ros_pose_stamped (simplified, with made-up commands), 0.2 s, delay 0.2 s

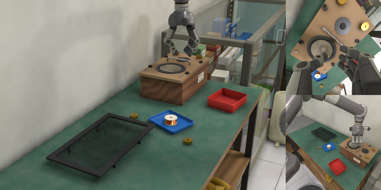R 590 -319 202, -3 -1 -100, -92 -39 4, 35, tips 0 -30 176, 30 27 178, 0 28 178, -30 27 178. Base. Camera 378 1218 683, 22 -88 -41, -97 -24 -1
pose: {position: {x: 0.5903, y: -0.3194, z: 0.2015}, orientation: {x: 0.834, y: -0.551, z: -0.011, w: 0.015}}
gripper: {position: 0.0345}
thumb: {thumb_x: 0.0000, thumb_y: -0.0302, thumb_z: 0.1763}
index: {index_x: 0.0303, index_y: 0.0270, index_z: 0.1780}
middle: {middle_x: 0.0000, middle_y: 0.0276, middle_z: 0.1783}
ring: {ring_x: -0.0303, ring_y: 0.0275, ring_z: 0.1780}
base: {forward: 0.0000, left: 0.0000, turn_left: 0.000}

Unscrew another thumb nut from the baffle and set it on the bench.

pose: {position: {x: 0.5491, y: -0.4088, z: 0.2002}, orientation: {x: 0.620, y: -0.785, z: -0.015, w: 0.013}}
gripper: {position: 0.0343}
thumb: {thumb_x: 0.0000, thumb_y: -0.0305, thumb_z: 0.1762}
index: {index_x: 0.0303, index_y: 0.0272, index_z: 0.1778}
middle: {middle_x: 0.0000, middle_y: 0.0274, middle_z: 0.1782}
ring: {ring_x: -0.0303, ring_y: 0.0269, ring_z: 0.1779}
